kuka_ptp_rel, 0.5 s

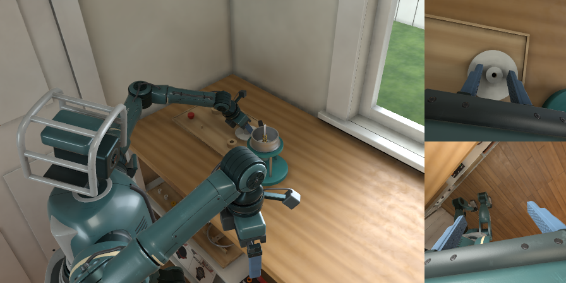R joints -6 142 33 82 -38 111 -159, 353 -326 391, 0 0 -100, 0 -100 0, 110. L joints 110 67 -119 86 75 -57 -131, 571 489 42, 48 21 -85, 40 -92 0, 44. Torso joints 255. Base. Camera 231 -828 1079, 11 77 -63, 98 -20 -7

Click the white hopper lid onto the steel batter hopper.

L: PTP_REL {A1 -0.73, A2 -0.02, A3 -0.15, A4 0.00, A5 -0.45, A6 0.77, A7 0.48}
L: GRIP(4.2)
